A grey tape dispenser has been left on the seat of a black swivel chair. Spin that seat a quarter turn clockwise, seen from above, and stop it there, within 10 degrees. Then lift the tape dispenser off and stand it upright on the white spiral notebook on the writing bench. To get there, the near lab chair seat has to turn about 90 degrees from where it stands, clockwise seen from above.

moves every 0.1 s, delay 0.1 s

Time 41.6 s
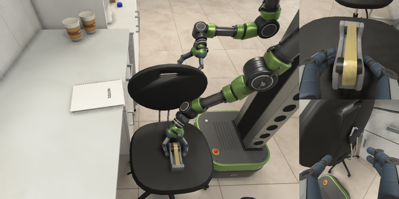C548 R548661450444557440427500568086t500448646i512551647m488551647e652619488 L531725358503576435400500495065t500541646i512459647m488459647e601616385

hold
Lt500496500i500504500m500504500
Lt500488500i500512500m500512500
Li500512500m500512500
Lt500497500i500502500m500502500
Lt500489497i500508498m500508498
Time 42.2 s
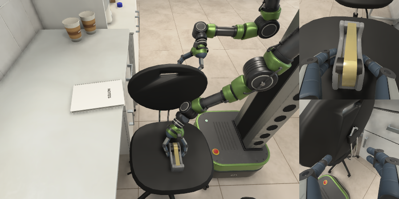C548 R548661450444557440427500568086t500448646i512551647m488551647e652619488 L531725358503576436400500495056t500537646i512464647m488464647e601616385

Lt500477493i500517496m500517496
Lt500469489i500523494m500523494
L501491500t500471490
L501483500t500470490i500525494m500525494
L501481499499504502500
L501484498498509504500
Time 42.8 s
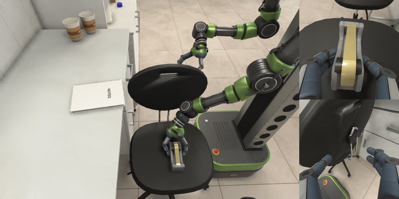C548 R548661449444557440427500568086t500448646i512551647m488551647e652619488 L531722358503577436400500495052t500534645i512465646m488465646e605617385

L502488499497515505500
L502490501497518506500
L503491504497521506500
L503490507497522506500
L502488511498522506500
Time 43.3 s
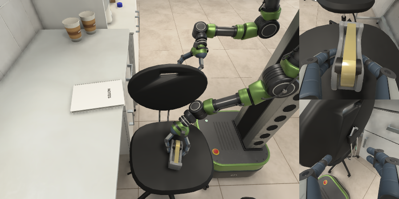C548 R548661449444557440427500568086t500448646i512551647m488551647e652619488 L531718358481574435402493520052t500534645i512465646m488465646e621621382

L502486514498522505500
L502483518499522504500
L502482519499522503500
L502481519500520502500
L501482518500518502500
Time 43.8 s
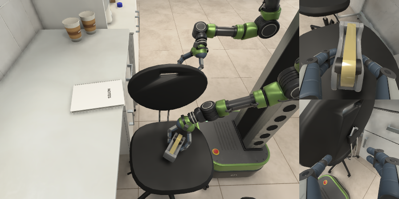C548 R548661449444557440427500568086t500448646i512551647m488551647e652619488 L531711365456571444415488551052t500534645i512465646m488465646e637621379

L501482517500516501500
L501482517499515500500
L502482516499514500500
L501481516499514501500
L500476518500515501500
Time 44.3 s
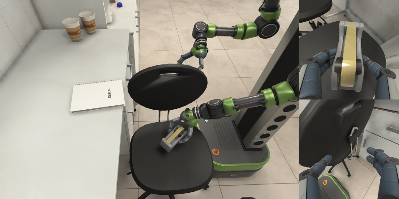C548 R548661449444557440427500568086t500448646i512551647m488551647e652619488 L530704373444570456430488570052t500534645i512465646m488465646e646621378

L499469522500519500500
L498461525499521498500
L498455525498522497500
L495448522497522496500
L492442519497521496500
